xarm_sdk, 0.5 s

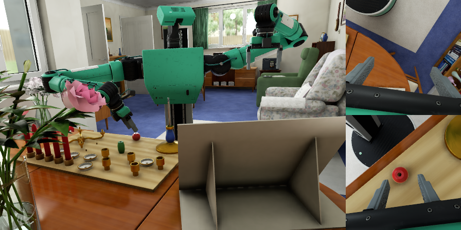R 368 -184 83, -31 36 -88, 75 66 1, 55. L 351 405 344, 0 0 -100, 0 100 0, 110. Base. Camera 1427 133 427, -96 -11 -26, -10 99 -5
right.set_servo_cartesian([368.1, -183.6, 83.0, 179.7, -28.0, 131.6])
right.set_gripper_position(424)
left.set_servo_cartesian([351.4, 405.3, 344.4, -179.9, -0.1, -180.0])
left.set_gripper_position(850)
base.move(0.0, 0.0, 0.0)

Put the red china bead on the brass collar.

right.set_servo_cartesian([361.2, -190.8, 75.6, 180.0, -28.0, 131.3])
left.set_servo_cartesian([352.1, 405.8, 344.0, -179.9, -0.1, -180.0])
